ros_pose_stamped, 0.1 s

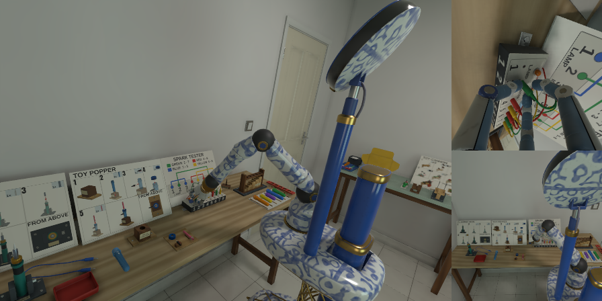R 580 222 63, 65 -19 -73, 71 -19 68, 19, tips 0 -17 147, 15 10 147, -15 10 147. Base. Camera -314 988 711, 65 -70 -29, -70 -70 13
pose: {position: {x: 0.5796, y: 0.2218, z: 0.0632}, orientation: {x: 0.741, y: 0.564, z: 0.216, w: 0.293}}
gripper: {position: 0.0193}
thumb: {thumb_x: 0.0000, thumb_y: -0.0166, thumb_z: 0.1468}
index: {index_x: 0.0153, index_y: 0.0099, index_z: 0.1474}
middle: {middle_x: -0.0152, middle_y: 0.0097, middle_z: 0.1474}
base: {forward: 0.0000, left: 0.0000, turn_left: 0.000}

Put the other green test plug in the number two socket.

pose: {position: {x: 0.5817, y: 0.2214, z: 0.0709}, orientation: {x: 0.765, y: 0.587, z: 0.160, w: 0.212}}
gripper: {position: 0.0180}
thumb: {thumb_x: 0.0000, thumb_y: -0.0181, thumb_z: 0.1467}
index: {index_x: 0.0147, index_y: 0.0086, index_z: 0.1465}
middle: {middle_x: -0.0140, middle_y: 0.0085, middle_z: 0.1464}
